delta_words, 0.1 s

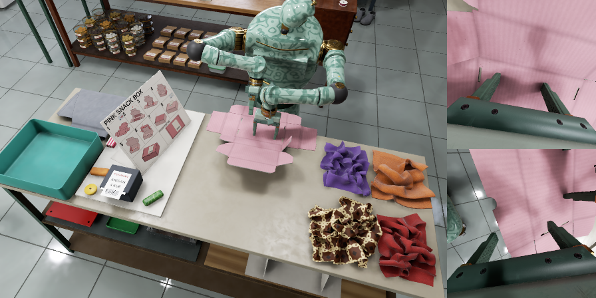R 139 1105 1123, -9 90 -43, -22 -44 -87, 103. L 186 1110 960, -5 98 -18, -97 0 26, 85. Base. Camera 1927, 0 78 62, 100 0 0

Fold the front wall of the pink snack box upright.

R left 4 down 20 near 15 tipaway 0 L right 1 down 8 near 1 tipright 1 open 1 B500500500
